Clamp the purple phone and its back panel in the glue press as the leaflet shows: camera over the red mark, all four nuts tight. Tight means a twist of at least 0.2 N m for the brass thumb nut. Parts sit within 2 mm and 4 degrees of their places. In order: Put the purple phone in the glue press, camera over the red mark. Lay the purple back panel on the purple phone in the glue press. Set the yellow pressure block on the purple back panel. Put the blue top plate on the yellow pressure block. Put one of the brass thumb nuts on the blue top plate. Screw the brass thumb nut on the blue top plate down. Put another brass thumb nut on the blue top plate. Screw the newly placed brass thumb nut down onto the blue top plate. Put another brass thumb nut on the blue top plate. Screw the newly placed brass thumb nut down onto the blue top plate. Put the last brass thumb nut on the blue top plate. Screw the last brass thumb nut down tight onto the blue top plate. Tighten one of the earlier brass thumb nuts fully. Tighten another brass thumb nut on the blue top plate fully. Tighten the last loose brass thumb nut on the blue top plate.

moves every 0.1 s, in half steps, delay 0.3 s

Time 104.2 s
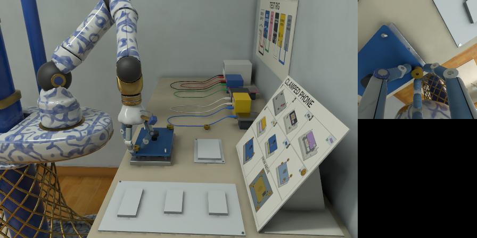C523 R465613460501600501415502447032t500476646i521512646m479512646e443502521

R500500500498388499500
R500500500498388499500
R500498500500388500500
R500500500500388500500
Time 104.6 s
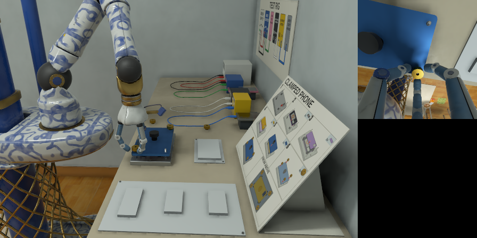C523 R465612460501600501485501401032t500476646i521512646m479512646e436495512

R500500500500388500500e482486471
R500498500500388500500
R500500500498390499500
R500500500498390499500
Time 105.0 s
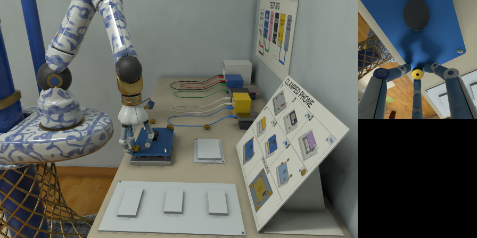C523 R465612460501600501565500424032t500476646i521512646m479512646e431491504

R500500500500388500500
R500500500500388500500
R500498500500388500500e491496483
R500498500500388500500
